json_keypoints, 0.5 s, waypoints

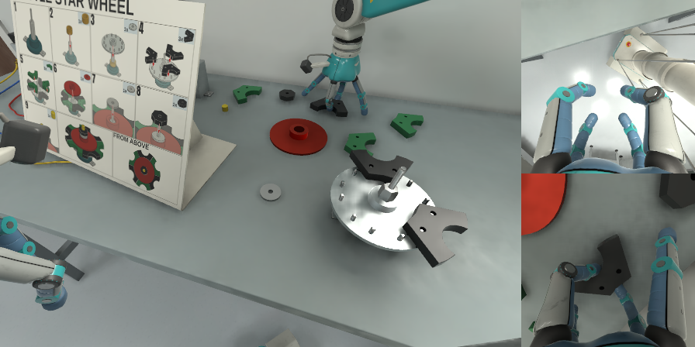R 535 -470 15, 2 -5 -100, 45 -89 6, 30, tips 0 -23 121, 85 0 117, 0 21 121, -80 0 120. L 281 114 129, 0 0 -100, -25 -97 0, 50, tips 0 31 123, 32 0 123, 0 -32 123, -31 0 123. Base. Head -29 47. Camera 146 -38 331, 60 -33 -73, -48 -88 0
{"right": {"points": [533.3, -463.6, 134.9, 524.3, -447.8, 13.7, 546.7, -492.2, 16.5], "thumb": [0.0, -22.7, 121.3], "index": [85.1, 0.0, 117.5], "middle": [0.0, 20.6, 120.9], "ring": [-80.2, 0.0, 119.6]}, "left": {"points": [281.0, 113.7, 248.8, 272.3, 80.5, 128.7, 289.5, 148.0, 129.0], "thumb": [0.0, 31.5, 122.8], "index": [31.9, 0.0, 122.9], "middle": [0.0, -31.6, 122.7], "ring": [-31.5, 0.0, 122.9]}, "base": [0.0, 0.0, 0.000], "head": [-0.501, 0.819]}

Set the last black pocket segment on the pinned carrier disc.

{"right": {"points": [520.2, -411.8, 198.0, 515.7, -401.8, 77.2, 528.7, -434.5, 79.2], "thumb": [0.0, -6.1, 113.1], "index": [84.9, 0.0, 117.9], "middle": [0.0, -2.5, 108.6], "ring": [-75.2, 0.0, 121.6]}, "left": {"points": [280.8, 113.7, 249.0, 272.0, 80.4, 128.8, 289.3, 148.1, 129.1], "thumb": [0.0, 31.0, 122.7], "index": [32.0, 0.0, 122.8], "middle": [0.0, -30.9, 122.6], "ring": [-31.6, 0.0, 122.8]}}
